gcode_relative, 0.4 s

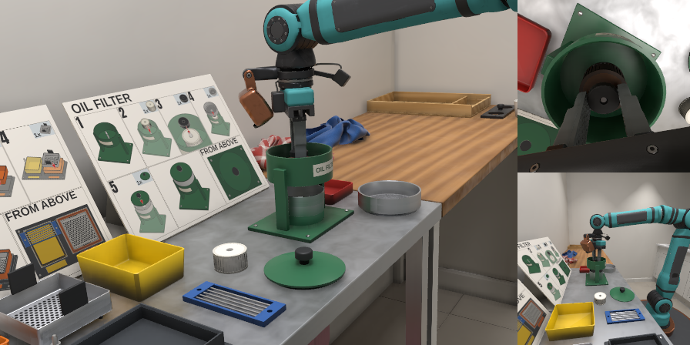R 541 -46 144, 0 0 -100, -65 76 0, 32. Camera -23 837 401, 58 -77 -27, -81 -58 -6

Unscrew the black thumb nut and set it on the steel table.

G91 G1 X0.1 Y0.5 Z0.2 A0.0 B0.0 C47.7 S0.1
